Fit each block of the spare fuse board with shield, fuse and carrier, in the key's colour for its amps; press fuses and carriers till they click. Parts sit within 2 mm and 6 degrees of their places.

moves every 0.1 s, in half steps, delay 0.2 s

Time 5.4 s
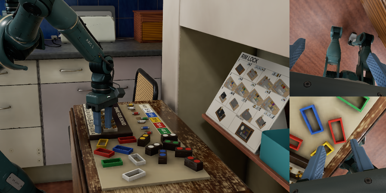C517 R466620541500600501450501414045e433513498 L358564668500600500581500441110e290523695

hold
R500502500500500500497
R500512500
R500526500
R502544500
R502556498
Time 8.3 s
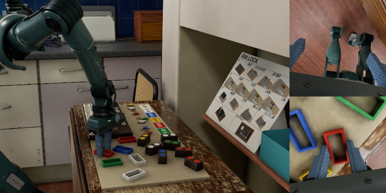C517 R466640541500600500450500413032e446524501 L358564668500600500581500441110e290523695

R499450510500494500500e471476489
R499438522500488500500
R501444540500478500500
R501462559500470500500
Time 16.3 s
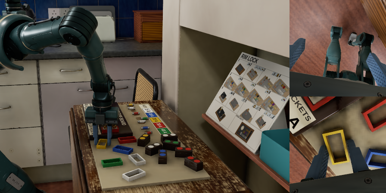C517 R463640559499600500600501495032e455533506 L358564668500600500581500441110e290523695

hold
R500488502
R500474502500502500500
R499452506500508500500
R500440514500514500500
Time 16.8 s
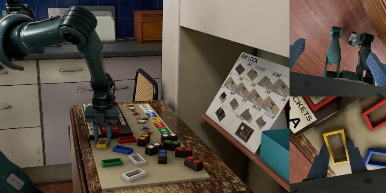C517 R463638560499600500600501494032e454531506 L358564668500600500581500441110e290523695

R499446524500524500500
R501460530500532500500
R502478534500536500500
R502494536500536500500
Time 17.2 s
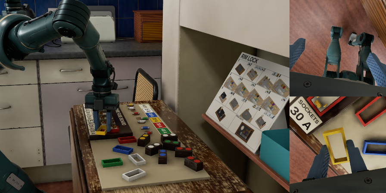C517 R463627564499600500597501478032e452528504 L358564668500600500581500441110e290523695

R502502536500536500500
R502502536500536500500
R500500536502538500500
R500500536502538498500
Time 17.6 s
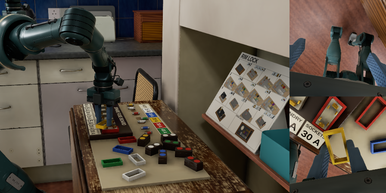C517 R464626572499600500588501452032e456535506 L358564668500600500581500441110e290523695

R502500536500536498500
R502500536500536500500
R502500536500536500500
R502500536500536500500
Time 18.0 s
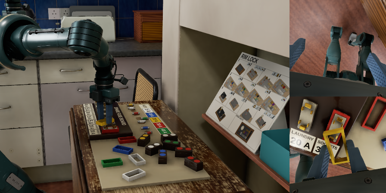C517 R464626580500600500572500430032e460543509 L358564668500600500581500441110e290523695

R502500536500538500500
R502500536500538500500
R502502536500536500500
R502504534500536500500
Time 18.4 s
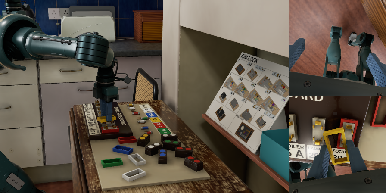C517 R464626587500600500550500413032e464552514 L358564668500600500581500441110e290523695

R500506532500534500500
R501510528500528500500
R500510520500518500500
R501508510500510498500
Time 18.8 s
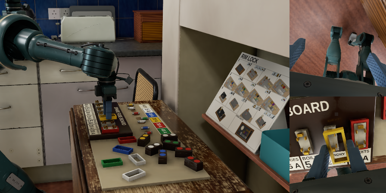C517 R464627594499600500527500404032e467560520 L358564668500600500581500441110e290523695

hold
hold
hold
R500508500
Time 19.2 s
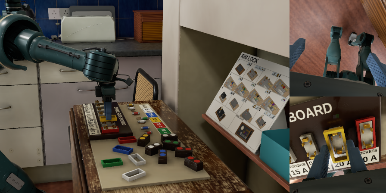C517 R465628596500600500523500403032e467562521 L358564668500600500581500441110e290523695

R500512500502500502500
R500512500
R500510500
R500512502
R500512500
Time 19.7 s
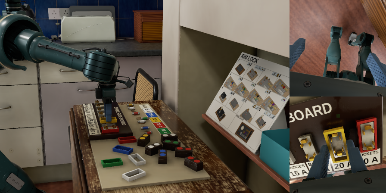C517 R464630596499600501523501403032e467563521 L358564668500600500581500441110e290523695

R500508500
hold
hold
hold
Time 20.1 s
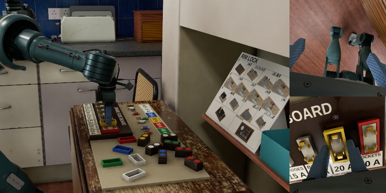C517 R464632596499600501523501403032e467563521 L358564668500600500581500441110e290523695

R500506498
R500510498
R500510500
R500506500500500500510
R500504500
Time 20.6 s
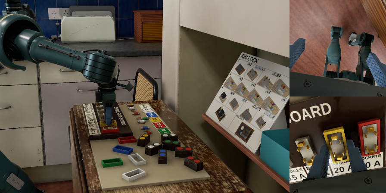C517 R464634596499600501523501403032e467564521 L358564668500600500581500441110e290523695

hold
hold
hold
hold
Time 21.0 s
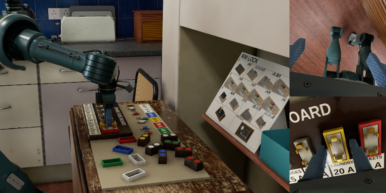C517 R464634596499600501523501403042e467564521 L358564668500600500581500441110e290523695

R500488500
R500476498
R506468487
R510470469498496500503
R517482442500490500500
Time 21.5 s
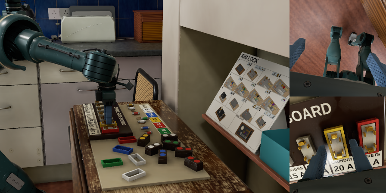C517 R465630595499600501523501403042e467561520 L358564668500600500581500441110e290523695

R524494416500488500500
R530498399500486500500e456392445
R532498395500484500500e451400456
R532498395500484500500e448410464
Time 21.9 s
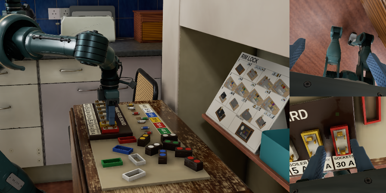C517 R470628578499600500531501405045e460543510 L358564668500600500581500441110e290523695

R533500393500486500500
R533500393500486500500
R533500393498484500500
R533500393498484500500
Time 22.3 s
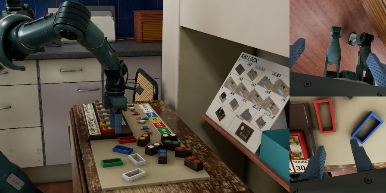C517 R476628556499600501541501409045e449525503 L358564668500600500581500441110e290523695

R530500395500484500500
R530500395500484500500
R533500393500484500500
R532506395498482500500
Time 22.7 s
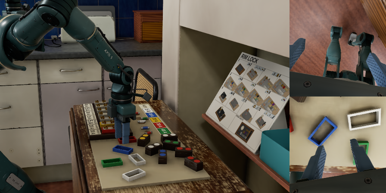C517 R483628533499600501551501414045e442519500 L358564668500600500581500441110e290523695

R532514395498482500500
R529524403500484500500
R524530414500488500500
R517524442498492500500
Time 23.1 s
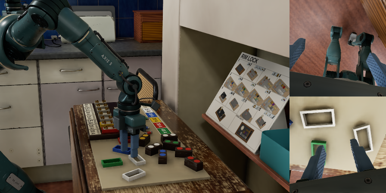C517 R490631511499600500561501421045e438523496 L358564668500600500581500441110e290523695

R510516469498494500500
hold
R500502498
R500500500
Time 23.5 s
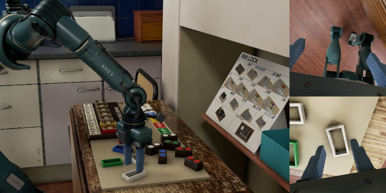C517 R492634502499600500564500423045e439526495 L358564668500600500581500441110e290523695

hold
R500502500
R502512500
R502522500
R502524502
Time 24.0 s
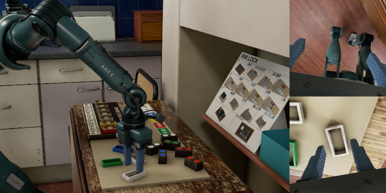C517 R492635502499600500564500424045e440527495 L358564668500600500581500441110e290523695

R500520500
R500514500500500498500
R500510500
hold
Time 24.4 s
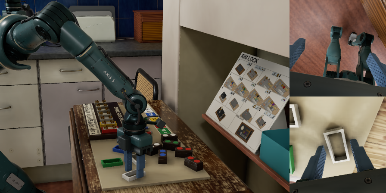C517 R493640502500600500564500424045e442529496 L358564668500600500581500441110e290523695

hold
R500500500500500500485
hold
hold
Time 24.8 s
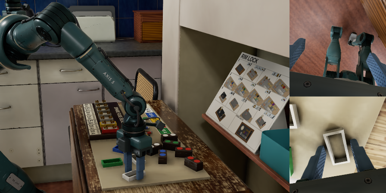C517 R493640502500600500564500423040e442529496 L358564668500600500581500441110e290523695

hold
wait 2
R500488500
R499472506
R493450521500504500500
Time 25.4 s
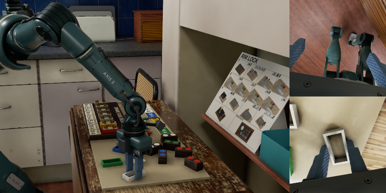C517 R493640502500600500564500424032e442529495 L358564668500600500581500441110e290523695

R487438545500506500500
R478444572500508500500
R473462594500512502500
R470482603500514502500
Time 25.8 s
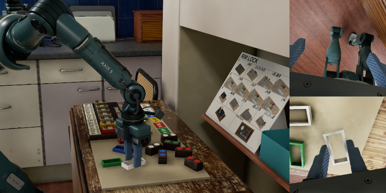C517 R491629509501600500562499422032e437521496 L358564668500600500581500441110e290523695

R470494605502514500500
R469500607502514500500e524502515
R470502605500514500500
R470502605500514500500
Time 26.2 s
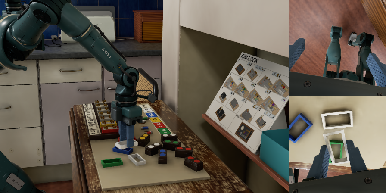C517 R484626531500600500554500416032e441518500 L358564668500600500581500441110e290523695

R467502607502514500500
R469500607502514500500
R470500605500514500500
R470500605500514500500
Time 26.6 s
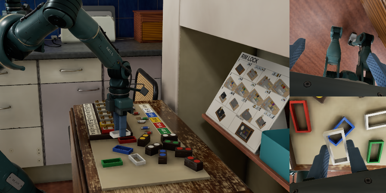C517 R478626554500600500546500411032e450524504 L358564668500600500581500441110e290523695

R469500607502514500500
R468502605502514500500
R468502605500514500500
R470502605500514500500
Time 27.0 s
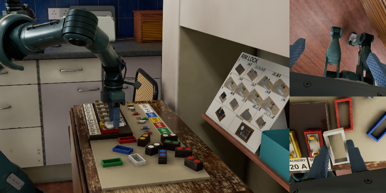C517 R471626576500600500536500407032e461542510 L358564668500600500581500441110e290523695

R470502605500514500500
R473506597502512500500e524606587
R474512586502510500500
R483512558500506500500
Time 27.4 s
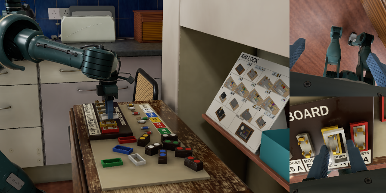C517 R465626599500600500527500404032e468568526 L358564668500600500581500441110e290523695

R490510531
R497504512500502500500
R498502504
hold
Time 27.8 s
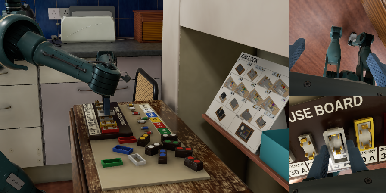C517 R462628609500600500523500403032e469576534 L358564668500600500581500441110e290523695

hold
R500506498502498500500
R500512498
R500516500
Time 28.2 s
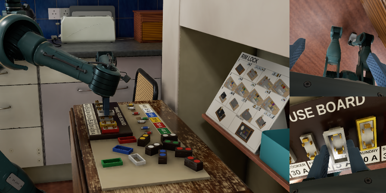C517 R461628610500600500522500402032e469576534 L358564668500600500581500441110e290523695

R500518500
R500516500
R500512500
R500508500
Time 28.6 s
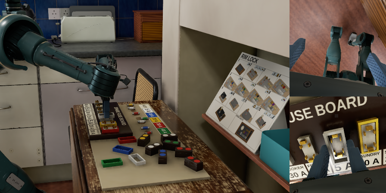C517 R461632609500600501523501403032e469577534 L358564668500600500581500441110e290523695

hold
hold
hold
R500504500
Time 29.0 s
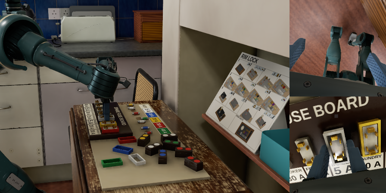C517 R461633609500600501523501403032e468577534 L358564668500600500581500441110e290523695

R500510500
R500510500
R502506500500500500510
R500504500
R500502500
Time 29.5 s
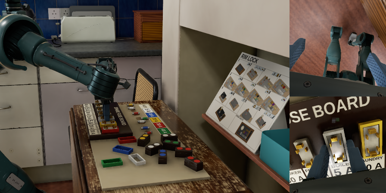C517 R461635610500600501523501403032e468578534 L358564668500600500581500441110e290523695

hold
hold
hold
R500488500
R500476498
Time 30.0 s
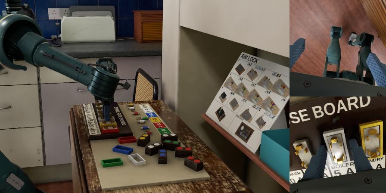C517 R462635610500600501523501403042e468578534 L358564668500600500581500441110e290523695

R503466494500502500500
R504464486500506500503
R513476461500512500500
R520490436500520500500
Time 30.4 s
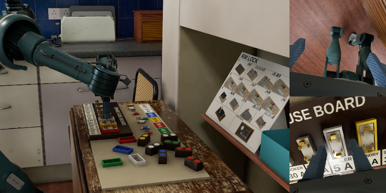C517 R462629608500600501521501402043e469575532 L358564668500600500581500441110e290523695

R526498416500526500500
R531500407500530500500
R534500401500532502500
R532500399500532502500
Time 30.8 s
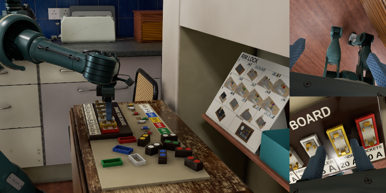C517 R467628592500600501503501400045e466558517 L358564668500600500581500441110e290523695

R532498399498532500500
R534500399498532500500e457404471
R534508399500532500500
R534514401500530500500
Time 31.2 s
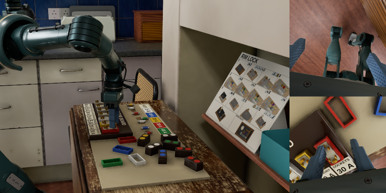C517 R474628570500600500479500402045e457533508 L358564668500600500581500441110e290523695

R531522409500528500500
R525528422500524500500
R516524448498516500500
R509514473498508500500
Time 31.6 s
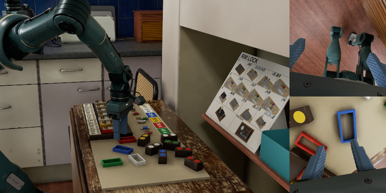C517 R480632551500600501460501409045e451524506 L358564668500600500581500441110e290523695

R503506490
R500502496500502500500
hold
hold
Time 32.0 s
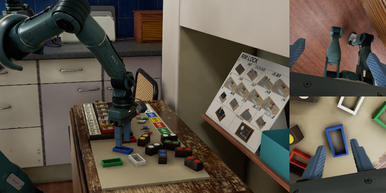C517 R482634547500600500456500410045e451524506 L358564668500600500581500441110e290523695

R500512502
R498524504
R500526502
R502520500
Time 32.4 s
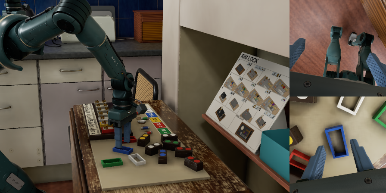C517 R481637547500600500456500410045e452525506 L358564668500600500581500441110e290523695

R500514500
R500510500
hold
R500502500
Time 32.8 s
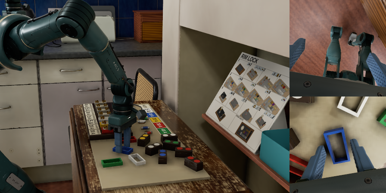C517 R482640547500600500456500410045e454528507 L358564668500600500581500441110e290523695

R498500500500500500485
hold
R500500500
hold
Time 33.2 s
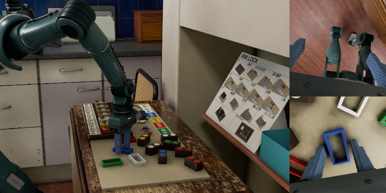C517 R481640547500600500456500410045e454528507 L358564668500600500581500441110e290523695

hold
hold
hold
hold
hold
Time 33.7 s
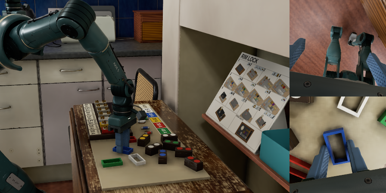C517 R481640547500600500456500410032e454528507 L358564668500600500581500441110e290523695

hold
R500488500
R500476504500498500500
R494456517500494500500
R488442535500490500500
R481444560500484500500
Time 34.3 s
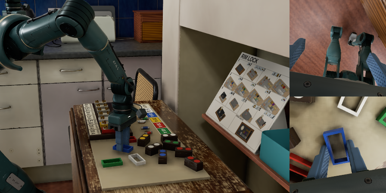C517 R481637548500600500457500410032e452525506 L358564668500600500581500441110e290523695

R474458582500480500500
R471478593500476500500
R471492597500476500500
R470500599500476500500
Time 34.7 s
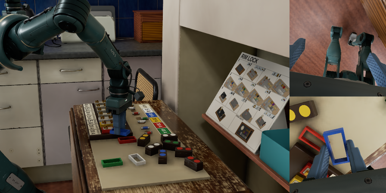C517 R477626562500600500468500405032e454527507 L358564668500600500581500441110e290523695

R471500597500474500500
R471500597500474500500
R470500599500474500500
R471502597500476500500e528630572
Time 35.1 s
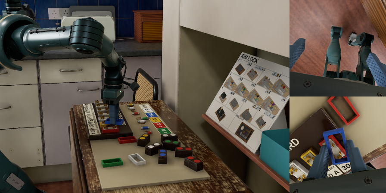C517 R471626583500600500487500401032e464550513 L358564668500600500581500441110e290523695

R469502597500474500500e522610587
R468502599500474500500
R469504597500476500500
R472508587502478500500
